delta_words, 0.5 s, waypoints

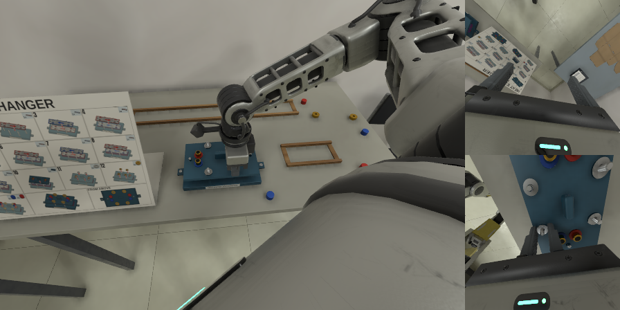R 6 437 296, 0 100 0, -10 0 100, 21. L -516 -24 8, 0 100 0, -81 0 -59, 110. Base. Head -36 52. Camera 1329, 0 79 61, 100 0 0

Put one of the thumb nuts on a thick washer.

R up 2 tipaway 0 open 15 L left 1 away 1 B500500500 E502499
